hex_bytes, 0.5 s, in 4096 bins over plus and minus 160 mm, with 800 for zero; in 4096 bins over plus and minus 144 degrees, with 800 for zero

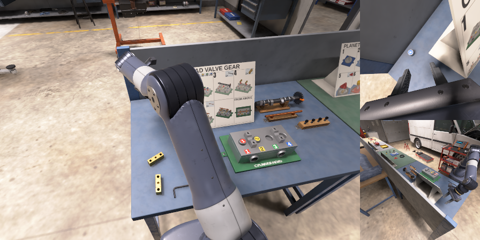R -132 495 673, 22 85 48, 89 3 -45, 48. Base. Head -11 46. Camera 666, 0 72 70, 100 0 0

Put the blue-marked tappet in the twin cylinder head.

93D60ADA381981D7BF8F3800800800800800
